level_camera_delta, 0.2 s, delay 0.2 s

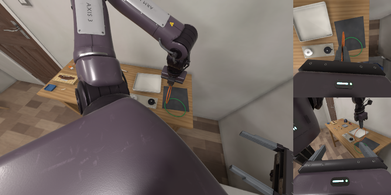R 277 327 26, -73 30 62, 66 4 75, 110. L 140 428 377, 11 96 25, 91 0 -40, 3. Camera 1426, 0 84 55, 100 0 0

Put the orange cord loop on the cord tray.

R500500500500500500500 L487500583503494499497
